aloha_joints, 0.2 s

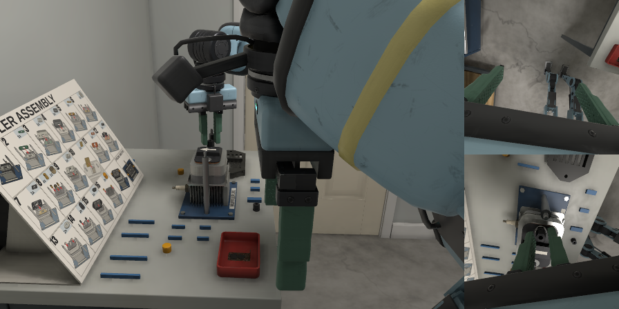R joints 119 53 -83 101 94 -98 118, 509 -287 146, 1 1 -100, -93 -36 -1, 20. L joints 130 57 -71 113 -69 115 -118, 411 287 282, 0 0 -100, 0 -100 0, 110. Torso joints 417. Base. Camera 452 575 471, 1 -92 -39, -100 -1 0
[2.271, 0.992, -1.237, 1.967, -1.204, 2.006, -2.061, 1.00, 2.076, 0.917, -1.455, 1.767, 1.635, -1.713, 2.061, 0.18, 0.417, 0.000, 0.000, 0.000]

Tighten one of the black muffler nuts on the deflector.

[2.269, 0.993, -1.238, 1.968, -1.205, 2.005, -2.061, 1.00, 2.068, 0.914, -1.448, 1.766, 1.631, -1.718, 1.554, 0.18, 0.417, 0.000, 0.000, 0.000]
